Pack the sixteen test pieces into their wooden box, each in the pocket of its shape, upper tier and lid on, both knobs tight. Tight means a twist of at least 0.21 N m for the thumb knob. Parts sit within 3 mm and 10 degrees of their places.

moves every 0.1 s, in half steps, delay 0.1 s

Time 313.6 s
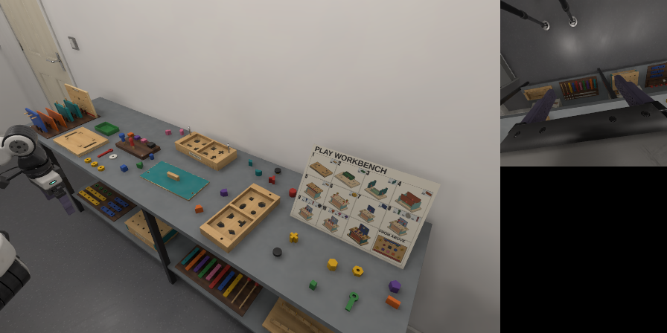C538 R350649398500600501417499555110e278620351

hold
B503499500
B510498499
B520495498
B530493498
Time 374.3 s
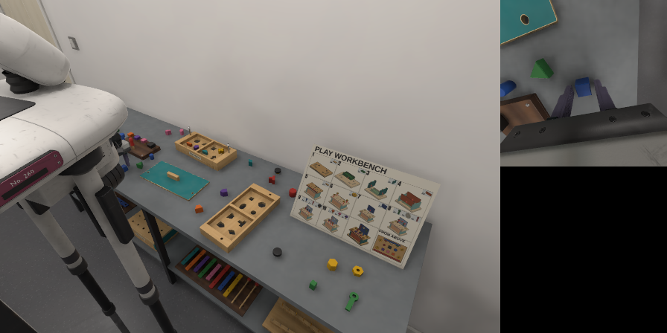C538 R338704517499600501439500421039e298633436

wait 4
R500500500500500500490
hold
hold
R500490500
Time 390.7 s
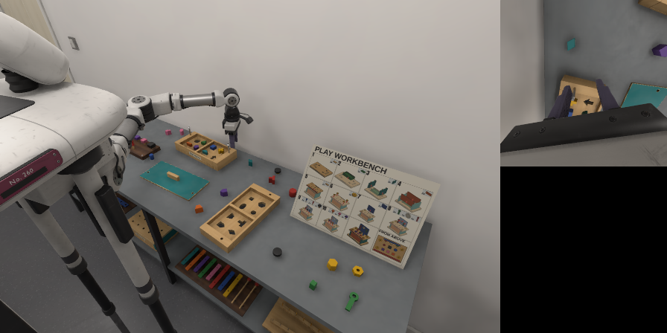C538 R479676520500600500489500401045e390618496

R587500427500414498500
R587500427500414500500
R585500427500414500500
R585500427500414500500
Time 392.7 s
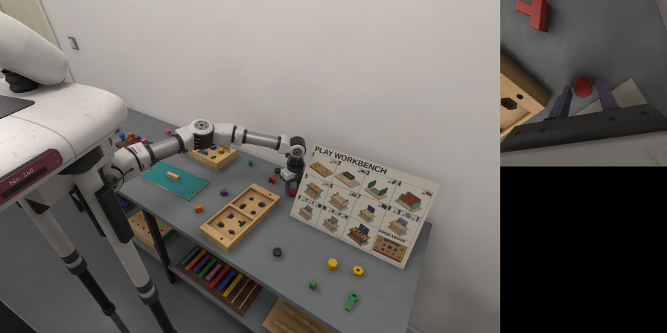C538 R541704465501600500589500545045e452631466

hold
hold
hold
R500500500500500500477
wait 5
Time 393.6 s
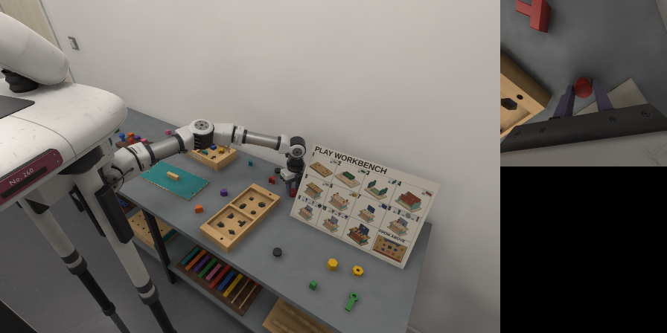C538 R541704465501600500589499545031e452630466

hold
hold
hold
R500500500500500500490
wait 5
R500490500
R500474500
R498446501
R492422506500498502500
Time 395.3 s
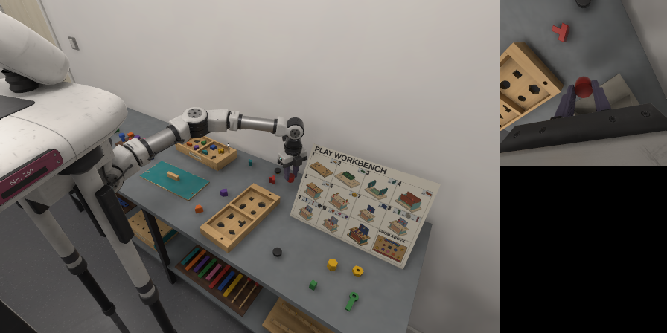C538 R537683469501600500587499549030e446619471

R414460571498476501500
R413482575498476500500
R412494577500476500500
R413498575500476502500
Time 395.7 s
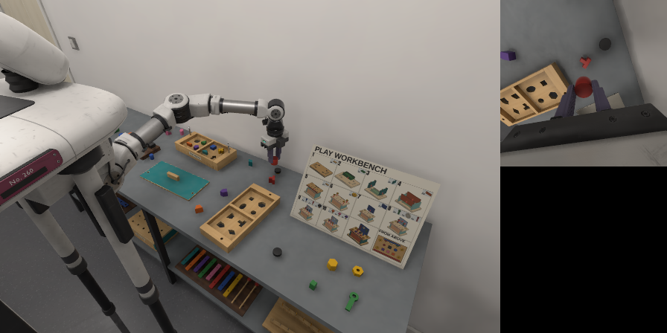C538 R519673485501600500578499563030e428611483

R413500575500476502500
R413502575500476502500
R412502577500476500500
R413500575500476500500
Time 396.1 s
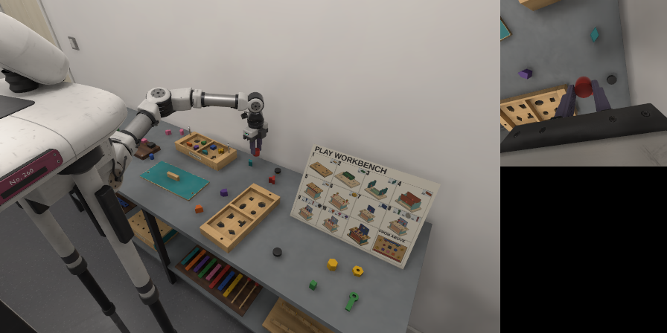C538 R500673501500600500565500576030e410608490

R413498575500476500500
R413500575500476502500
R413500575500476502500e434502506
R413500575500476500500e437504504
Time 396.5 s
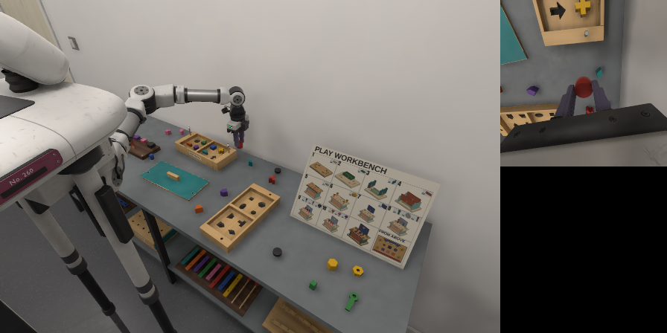C538 R481673518500600500550500587030e394607493

R412502577500476500500e439508503
R412506577500476500500
R413516575500476500500
R413524575502476500500
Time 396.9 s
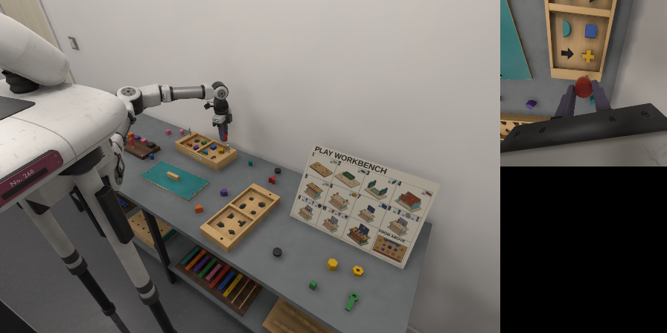C538 R462673534500600500533500594030e381609494

R415532575502476500500
R415536575500476500500
R413538575500476500500
R415536573502476500500
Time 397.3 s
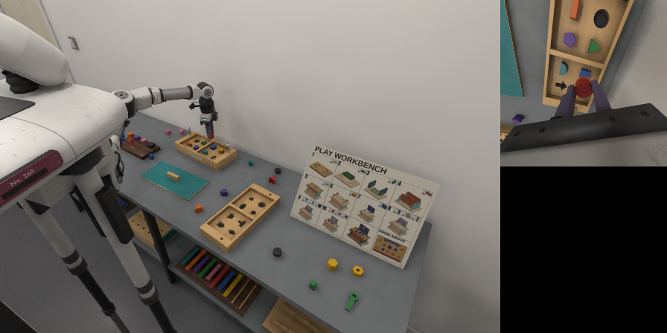C538 R443680551501600500516500599030e373613494

R421532566501478502500
R434528557502482500500
R454520542502486500500
R471514526
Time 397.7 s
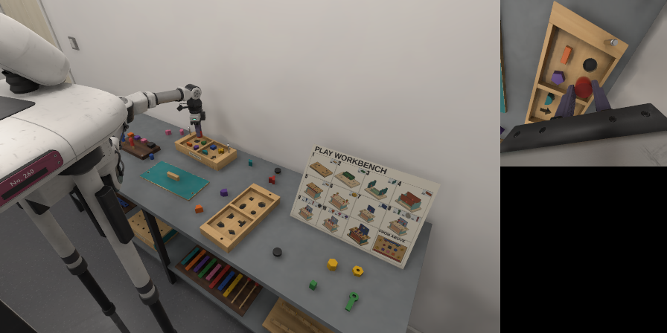C538 R425688567500600500498500600030e370620495

R487508511500496500500
hold
R500500502
hold
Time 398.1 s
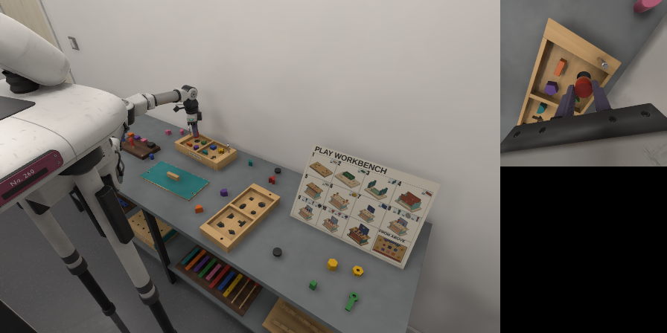C538 R422689569500600500495500600030e370621495

hold
hold
hold
R502506500
R502512500
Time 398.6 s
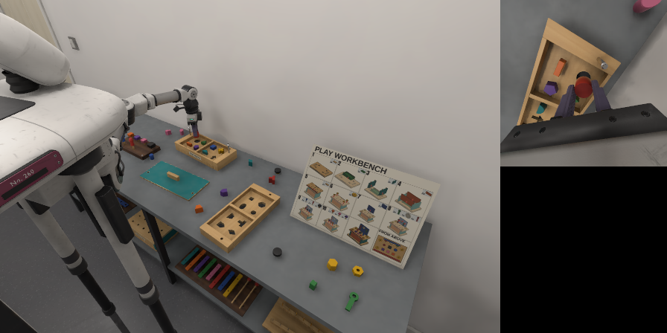C538 R422690569500600500495500600030e371621495

R500520500
R500526500
R500530500
R500530500
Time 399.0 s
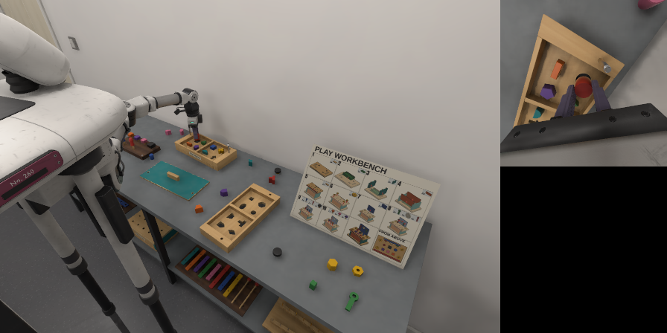C538 R423694569500600500495500600030e371623496

R500524500
R500518500
R500512500
R500506500
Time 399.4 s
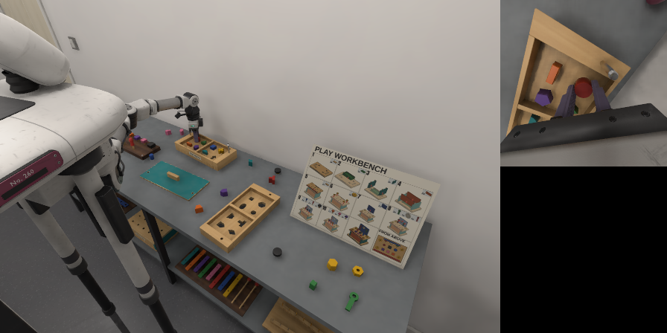C538 R423699569500600500495500600030e371625496

R500502500
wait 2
R500502500500500500514
R500502500500500500508
hold
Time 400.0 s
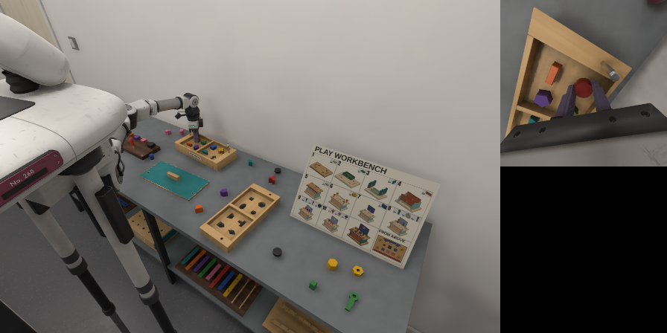C538 R423699569500600501495500600039e371626496

hold
hold
hold
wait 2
R500490500
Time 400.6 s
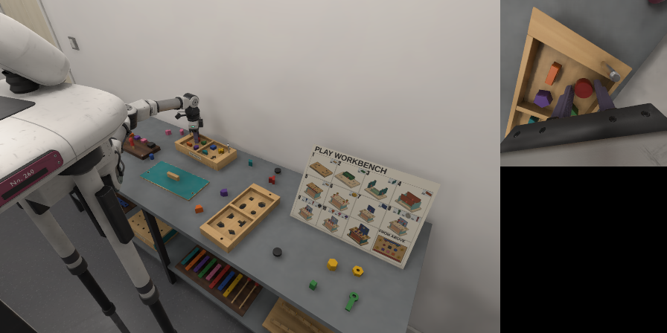C538 R423699569500600500495500600038e371626496

R500478500
R500452500
R498430500
R489420501
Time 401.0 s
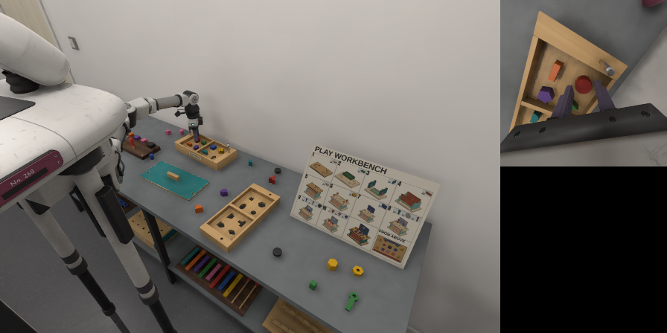C538 R423692569500600501495499600038e370621495

R477426500
R456446501
R437468503
R431496503
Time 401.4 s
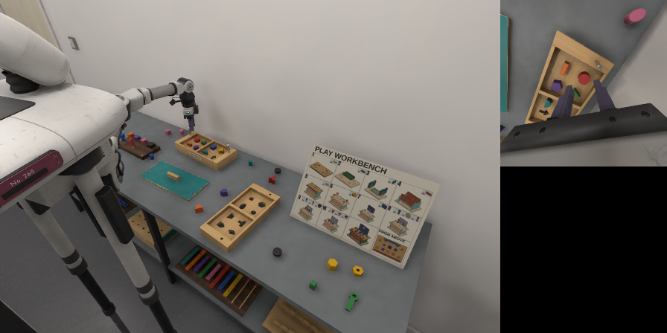C538 R417679569500600501495499600038e367615494

R438516501
R454538501
R475548500
R490548499
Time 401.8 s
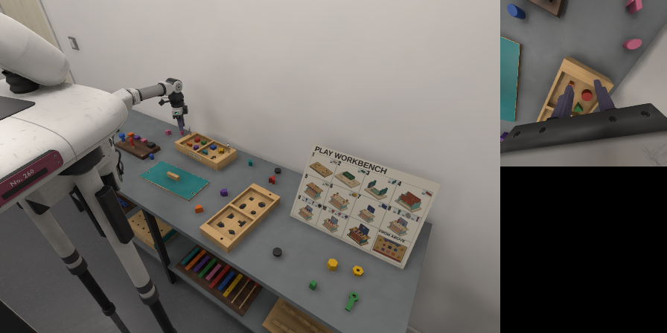C538 R404681570500600501495499600038e358616492

R496538501
R500524500
R500512500
R500504500
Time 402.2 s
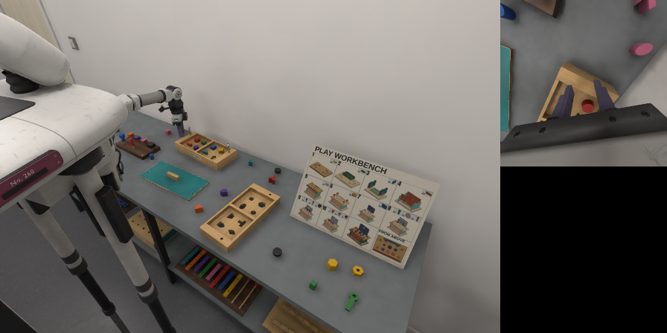C538 R403690570500600500495500600038e357620492

hold
hold
B501502500
B505508500
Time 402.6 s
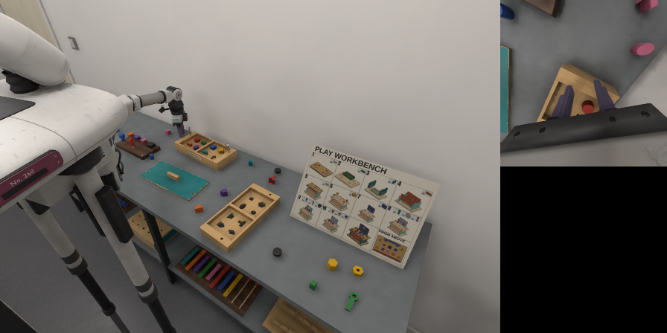C538 R403690570500600501495499600038e357620492

B511516500
B517525501
B521531501
B524535501
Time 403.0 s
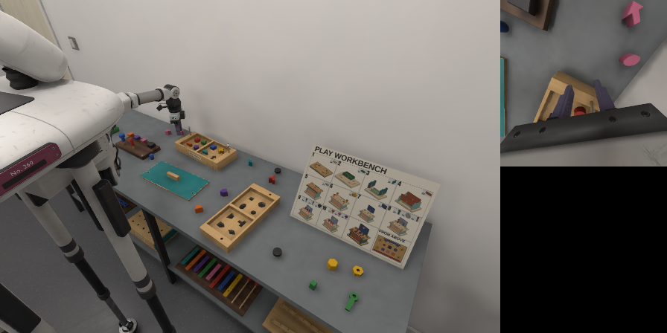C538 R397690578500600501495499600038e353620498

B525537500
B525537500
B523534500
B520530501
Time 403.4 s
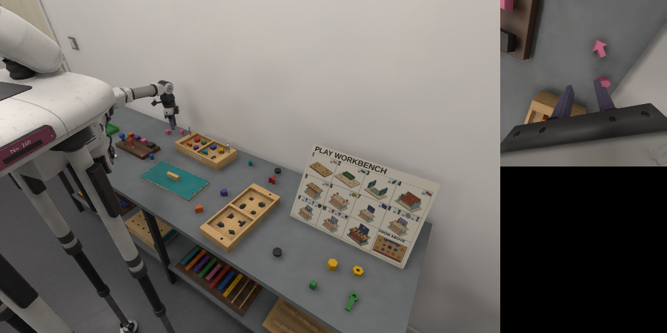C538 R386690594500600500495500600038e342620514

B516524501
B511516500
hold
hold
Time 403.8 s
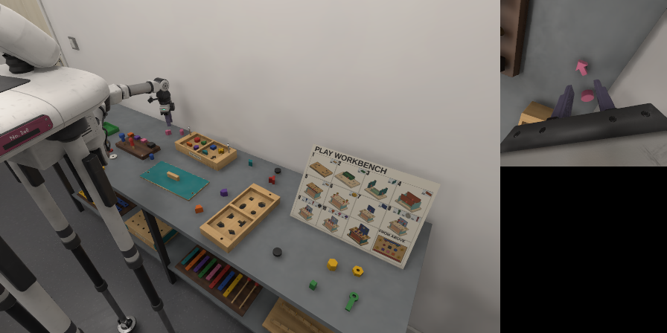C538 R379691603500600500495500600038e334620525

hold
hold
hold
hold
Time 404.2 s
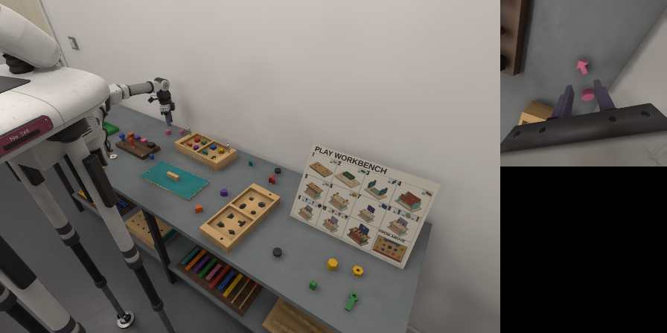C538 R380690602500600500495500600038e334620525

hold
hold
hold
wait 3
R500500500500504500510
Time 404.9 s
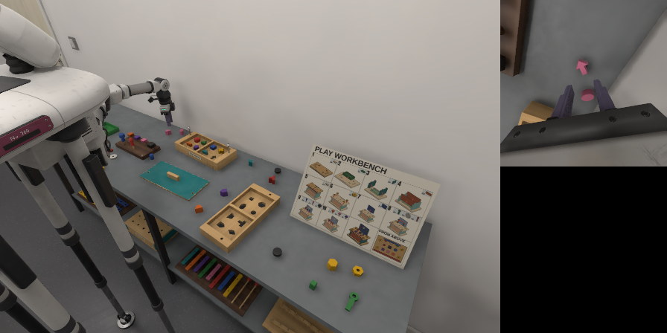C538 R380690602500600501495499600038e334620525

R498500500500512500500
R494500500500532500500
R491500502500550500500
R489500501500568500500
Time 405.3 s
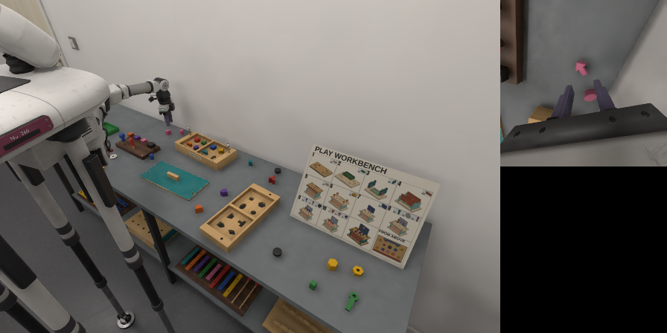C538 R379690603500600501512499599041e333620524

R487500501500582500500
R487500501500588500500
R487502501500588500500
R487510501500584500500
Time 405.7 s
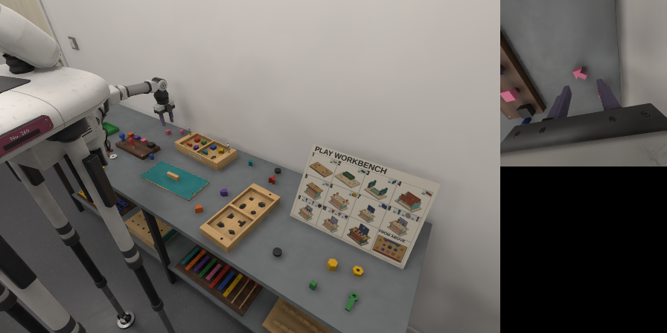C538 R376690603500600500566499575048e332621524

R487518501500576500500
R490534499500558500500
R494550500500540500500
R498552500500522500500
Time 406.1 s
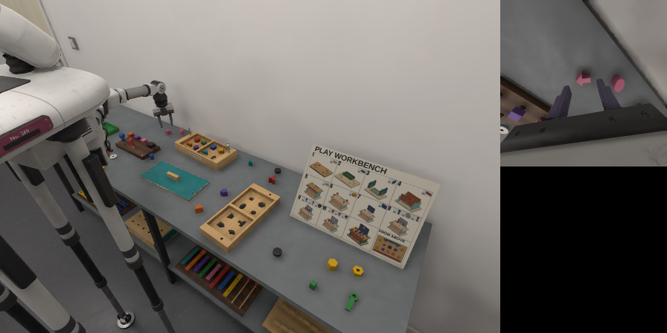C538 R374696603500600500594500533048e330624524

R500542500500510500500
R500526500
R500512500
hold
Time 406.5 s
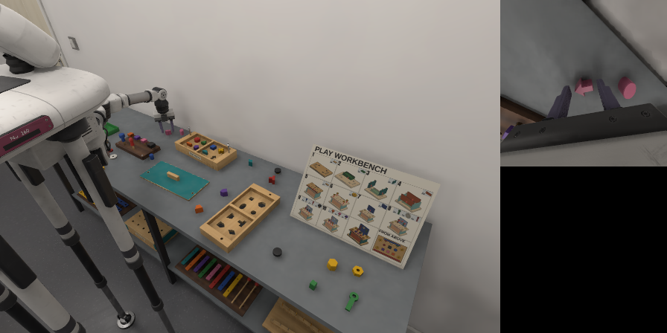C538 R373703603500600500596500526048e331629524

hold
hold
hold
hold
R500500500500500500477
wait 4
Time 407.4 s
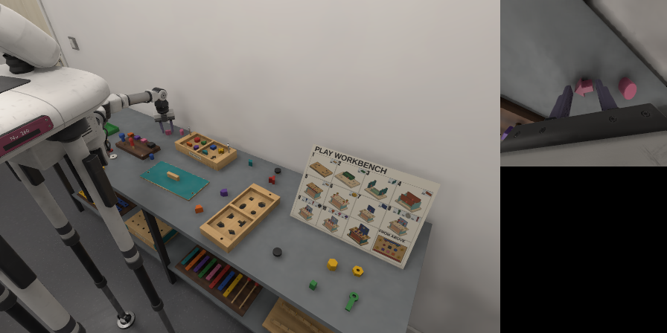C538 R373704603500600500596500526035e331630524

hold
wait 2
R500490500500500500490
R500476500
R500450498500502500500
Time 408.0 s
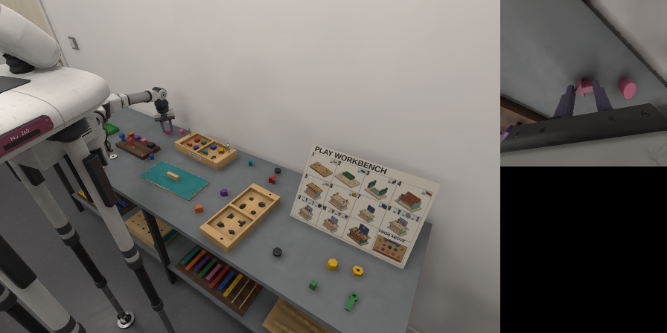C538 R373701603500600500596500526033e331628524

R504430493500506500500
R515430475500518500500
R528444456500534500500
R544466433500554500500
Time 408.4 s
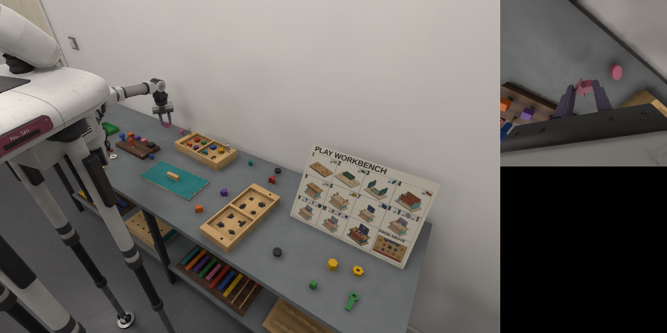C538 R376689599500600501599500517033e328622523

R557486415498568500500
R565498409498574500500
R569500408498578500500
R575500410498580500500
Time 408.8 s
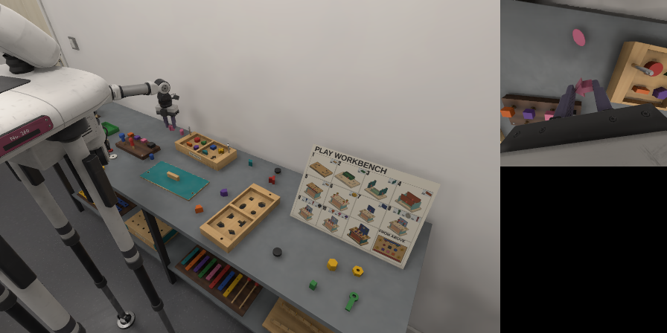C538 R390686579500600501591500459032e322617519

R576500414498578500500
R579500417498578500500
R580500419500578500500
R584502422500578500500
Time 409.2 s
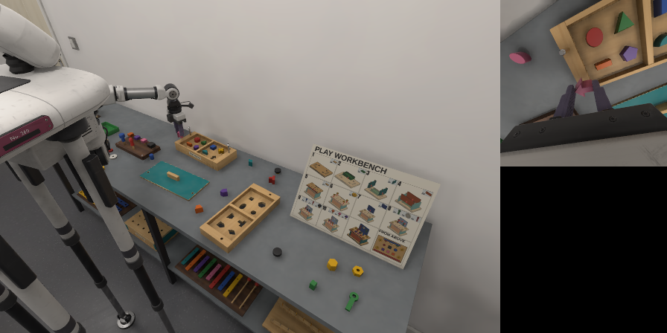C538 R404686563500600501559501419032e324616520

R587500425498578500500
R589500428498578500500
R590500430500578500500
R592502433500578500500
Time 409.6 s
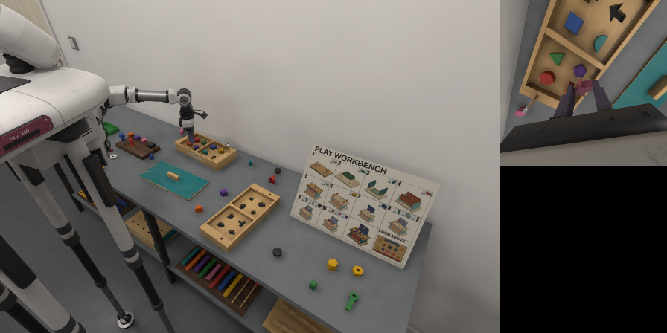C538 R423686546500600501504501400032e334617524

R593504437500576500500
R586508446500568500500
R575510455499558498500
R555510469499542498500
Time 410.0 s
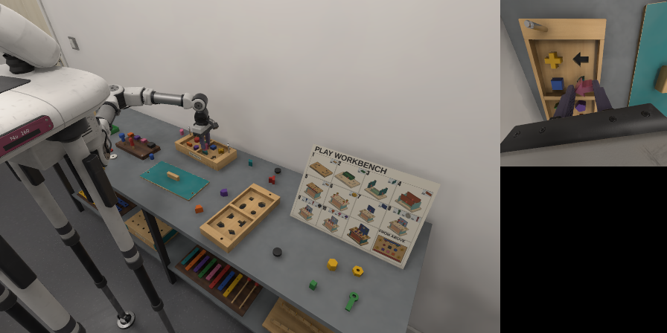C538 R444687532500600501447501415032e354619528

R536508482500526500500
R517506492500514500500
R505504497
hold
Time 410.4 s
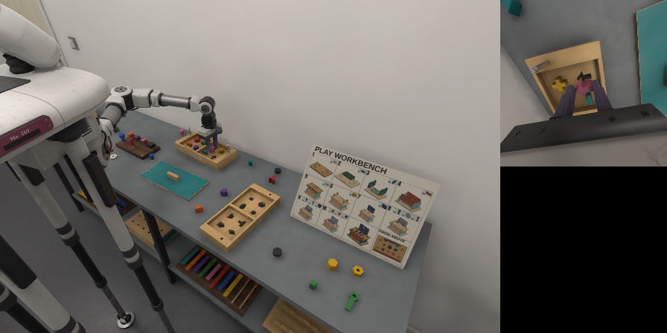C538 R449689530500600501436501423032e359620529

hold
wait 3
R500504500
R500512500
R500522500
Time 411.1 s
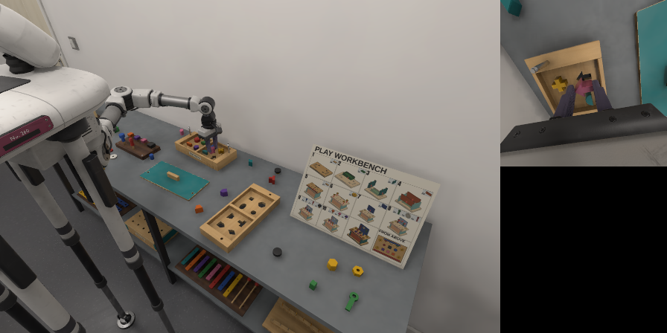C538 R449689530500600501437501423032e359621529

R500528500
R500528500
R500528500
R500526500
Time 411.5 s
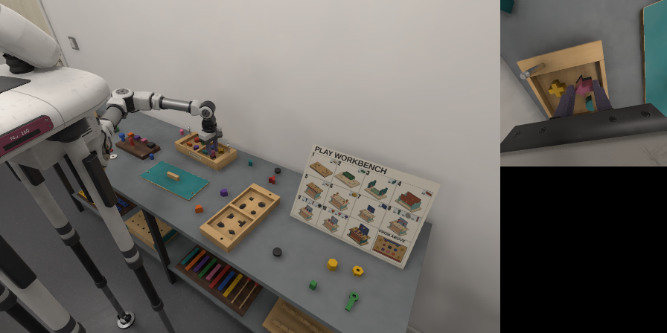C538 R449695530500600501437501423032e359624529

R500520500
R500510500
R500504500
R500502500
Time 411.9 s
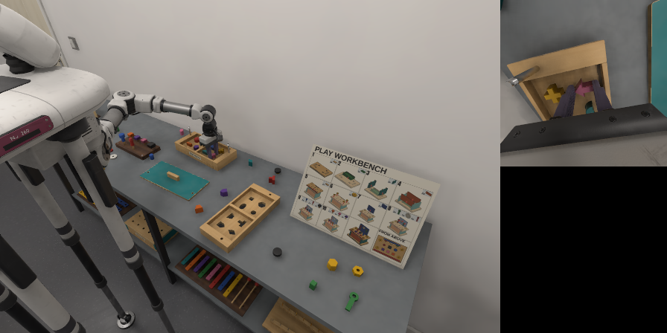C538 R449699530500600501437501423032e360625529

hold
hold
R500500500500500500514
R500500500500500500507
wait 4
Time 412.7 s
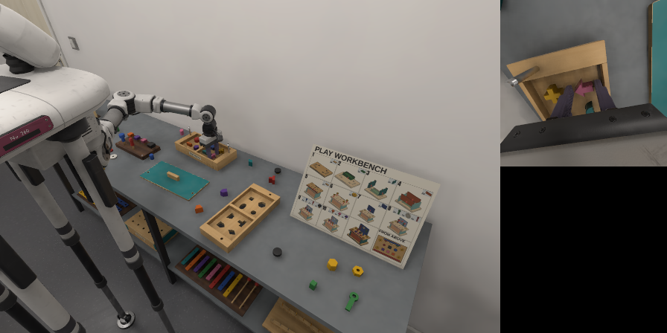C538 R449699530500600501437501423040e360625529

hold
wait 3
R500490500
R500478500
R503464497
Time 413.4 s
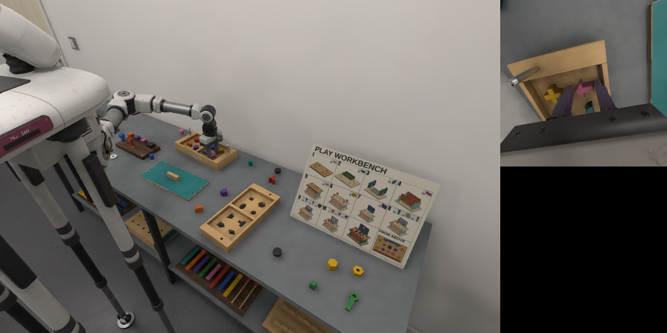C538 R449698530500600501437501423039e359625529

R505458489
R512468468
R522484446500500500490
R532494424
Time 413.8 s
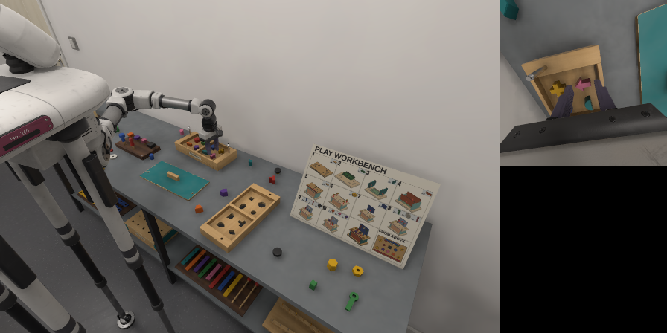C538 R451690525500600501437501423039e362620529

R538498409
R540500401e557502496
R540500399e564508494
R541502397e571506489
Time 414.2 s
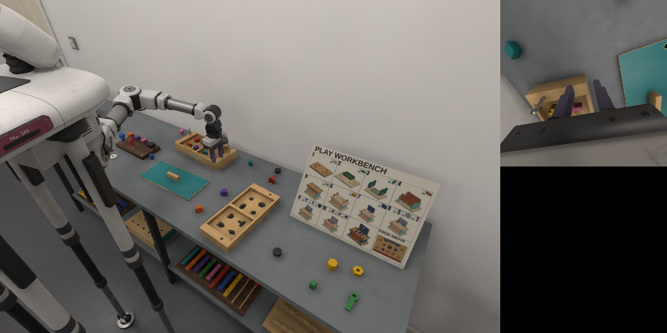C538 R458690508500600501437501423030e370620528

R541502397
R542500399
R542498399
R540500399
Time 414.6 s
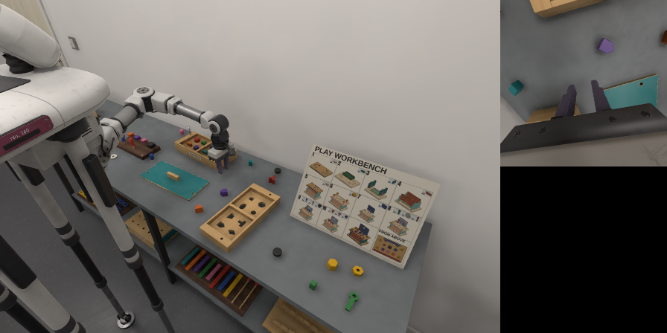C538 R467690485501600501437501423029e386621525

R540500399
R542500399
R542500399
R542502399500502500500
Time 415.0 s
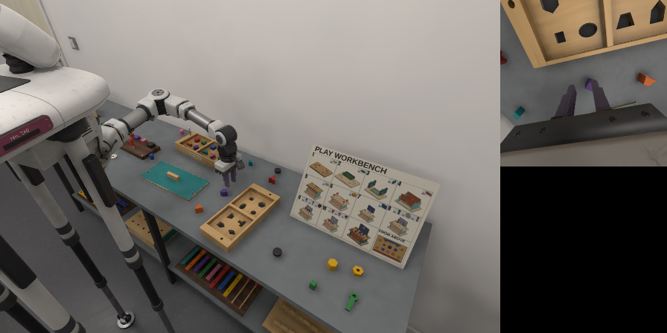C538 R477690460501600501437501423029e409621515

R539502403
R534510414
R529520429
R521534452
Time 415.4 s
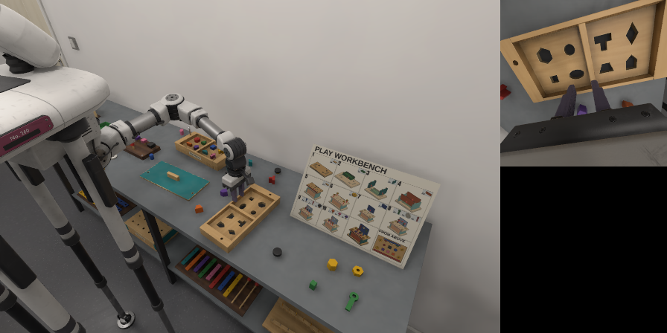C538 R485691442500600501436501423029e421622505

R513544472
R505546487
R501536494
R500522500
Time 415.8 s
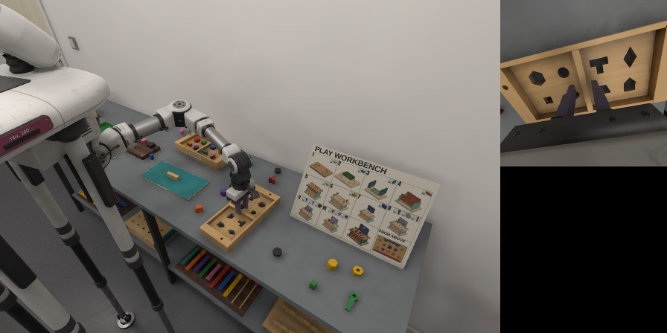C538 R488699435500600501436501423029e427626500

R500512500
hold
hold
hold
